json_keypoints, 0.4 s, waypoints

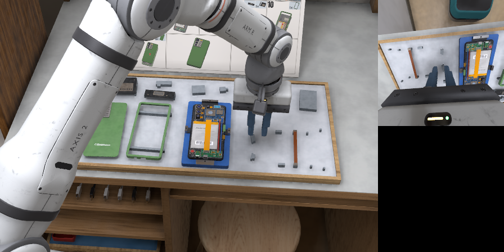R 532 -322 67, 0 1 -100, -10 99 1, 17. Base. Camera -281 -346 912, 68 14 -72, 19 -98 -1
{"arm": {"points": [532.4, -322.6, 186.8, 534.0, -340.3, 66.7, 530.2, -303.5, 67.0]}, "base": [0.0, 0.0, 0.000]}

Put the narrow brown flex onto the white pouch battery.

{"arm": {"points": [532.9, -401.2, 172.9, 534.9, -420.0, 53.0, 531.8, -383.1, 52.9]}}
